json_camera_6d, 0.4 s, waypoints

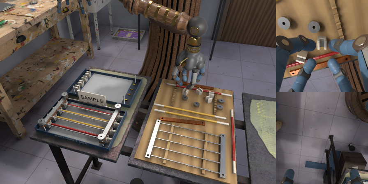R -417 -562 1415, 1 76 65, 63 50 -59, 195, tips 0 -110 179, 109 0 179, 0 109 179, -109 0 179. L 239 -47 1045, 1 76 65, -99 10 -10, 41, tips 0 30 179, 29 0 178, 1 -30 179, -30 0 179. Camera 730, -1 -76 -65
{"right": {"position": [-0.417, -0.562, 1.415], "rotation": [0.774, -0.417, 0.476, 0.633, 0.502, -0.589], "gripper": 0.195, "thumb": [0.000, -0.110, 0.179], "index": [0.109, 0.000, 0.179], "middle": [0.000, 0.109, 0.179], "ring": [-0.109, 0.000, 0.179]}, "left": {"position": [0.239, -0.047, 1.045], "rotation": [0.145, 0.647, -0.749, -0.989, 0.102, -0.104], "gripper": 0.041, "thumb": [0.000, 0.030, 0.179], "index": [0.029, 0.000, 0.178], "middle": [0.001, -0.030, 0.179], "ring": [-0.030, 0.000, 0.179]}}

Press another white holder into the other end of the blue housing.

{"right": {"position": [-0.417, -0.562, 1.415], "rotation": [0.775, -0.417, 0.475, 0.632, 0.503, -0.589], "gripper": 0.195, "thumb": [0.000, -0.110, 0.179], "index": [0.109, 0.000, 0.179], "middle": [0.000, 0.109, 0.179], "ring": [-0.109, 0.000, 0.179]}, "left": {"position": [0.238, -0.042, 1.049], "rotation": [0.144, 0.647, -0.749, -0.989, 0.101, -0.103], "gripper": 0.041, "thumb": [0.000, 0.030, 0.179], "index": [0.029, 0.000, 0.178], "middle": [0.000, -0.030, 0.179], "ring": [-0.029, 0.001, 0.179]}}
